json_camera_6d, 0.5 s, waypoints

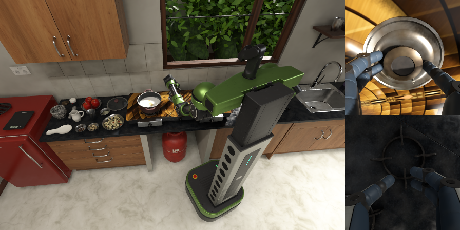R 1048 -147 1700, 30 49 82, 66 52 -55, 26, tips 0 -22 146, 12 21 146, -12 21 146. L 27 -183 1739, 1 70 71, 81 -42 41, 65, tips 0 42 145, 12 -40 146, -12 -40 146. Base. Camera 1982, -1 -71 -71
{"right": {"position": [1.048, -0.147, 1.700], "rotation": [0.690, -0.705, 0.162, 0.657, 0.517, -0.549], "gripper": 0.026, "thumb": [0.000, -0.022, 0.146], "index": [0.012, 0.021, 0.146], "middle": [-0.012, 0.021, 0.146]}, "left": {"position": [0.027, -0.183, 1.739], "rotation": [-0.585, -0.571, 0.576, 0.811, -0.420, 0.407], "gripper": 0.065, "thumb": [0.000, 0.042, 0.145], "index": [0.012, -0.040, 0.146], "middle": [-0.012, -0.040, 0.146]}, "base": [0.000, 0.000, 0.000]}

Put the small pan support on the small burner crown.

{"right": {"position": [1.048, -0.129, 1.714], "rotation": [0.727, -0.627, 0.280, 0.659, 0.521, -0.542], "gripper": 0.014, "thumb": [0.000, -0.016, 0.144], "index": [0.012, 0.017, 0.145], "middle": [-0.012, 0.017, 0.145]}, "left": {"position": [0.027, -0.209, 1.713], "rotation": [-0.577, -0.573, 0.582, 0.817, -0.411, 0.405], "gripper": 0.071, "thumb": [0.000, 0.044, 0.145], "index": [0.012, -0.042, 0.146], "middle": [-0.012, -0.043, 0.146]}, "base": [0.000, 0.000, 0.000]}
